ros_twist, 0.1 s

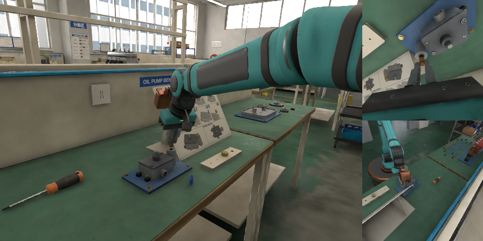R 708 -368 107, 36 -18 -91, 45 89 0, 13. Camera 289 212 390, 53 -80 -28, -83 -56 4

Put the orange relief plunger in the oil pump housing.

twist: {linear: {x: -0.001, y: 0.000, z: -0.021}, angular: {x: 0.00, y: 0.00, z: 0.00}}
gripper: {position: 0.007}
